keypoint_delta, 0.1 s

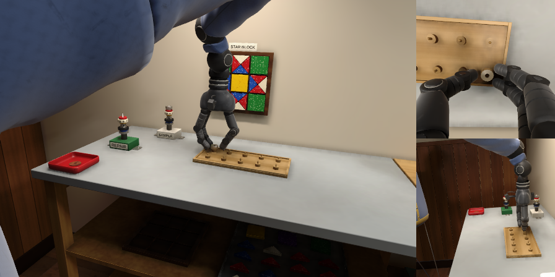R 33 294 859, -1 100 -1, -94 -1 35, 28, tips 0 -26 176, 15 25 178, -15 24 178. Camera 331, 1 31 95, 100 -3 0

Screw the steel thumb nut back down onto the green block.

R500503500496501501504501498t500503500i500498500m500498500
